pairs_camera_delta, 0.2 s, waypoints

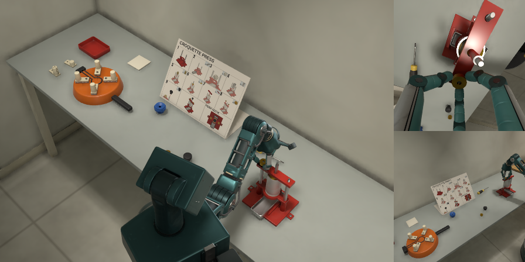R 245 112 1704, 2 68 73, -77 47 -42, 29, tips 0 -23 151, 19 11 152, -20 11 152. Base. Camera 1537, -1 -68 -73

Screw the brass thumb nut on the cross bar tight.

position x=+1 y=+0 z=+0 rotation rx=+0.2 ry=+2.2 rz=+2.5 grip=-21 thumb thumb_x=+0 thumb_y=+20 thumb_z=-9 index index_x=-24 index_y=-14 index_z=-16 middle middle_x=+25 middle_y=-15 middle_z=-16
